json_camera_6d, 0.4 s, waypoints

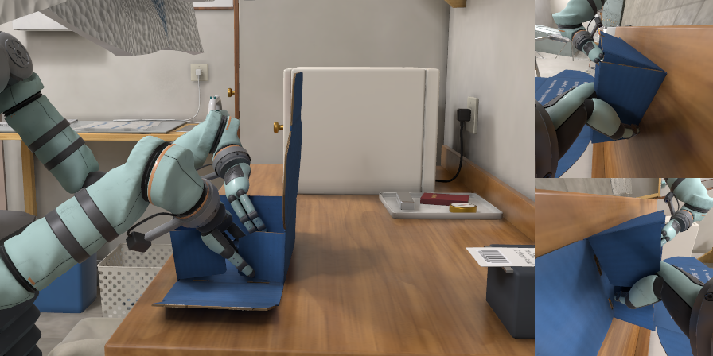R -26 124 930, 60 79 9, 8 -17 98, 0, tips 13 35 104, 18 46 105, 1 42 105. L -14 84 1126, 51 86 1, 5 -5 100, 34, tips 12 -16 105, 18 -63 106, 3 -62 106. Base. Camera 298, 0 -99 -17
{"right": {"position": [-0.026, 0.124, 0.930], "rotation": [-0.795, 0.582, 0.170, 0.084, -0.171, 0.982], "gripper": 0.000, "thumb": [0.013, 0.035, 0.104], "index": [0.018, 0.046, 0.105], "middle": [0.001, 0.042, 0.105]}, "left": {"position": [-0.014, 0.084, 1.126], "rotation": [-0.857, 0.511, 0.069, 0.053, -0.046, 0.998], "gripper": 0.034, "thumb": [0.012, -0.016, 0.105], "index": [0.018, -0.063, 0.106], "middle": [0.003, -0.062, 0.106]}, "base": [0.000, 0.000, 0.000]}

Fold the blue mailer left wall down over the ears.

{"right": {"position": [-0.024, 0.130, 0.931], "rotation": [-0.803, 0.572, 0.166, 0.081, -0.171, 0.982], "gripper": 0.000, "thumb": [0.013, 0.063, 0.088], "index": [0.016, 0.023, 0.092], "middle": [0.004, 0.033, 0.101]}, "left": {"position": [-0.012, 0.098, 1.131], "rotation": [-0.829, 0.548, 0.112, 0.054, -0.121, 0.991], "gripper": 0.028, "thumb": [0.012, -0.017, 0.105], "index": [0.018, -0.058, 0.105], "middle": [0.003, -0.058, 0.105]}, "base": [0.000, 0.000, 0.001]}
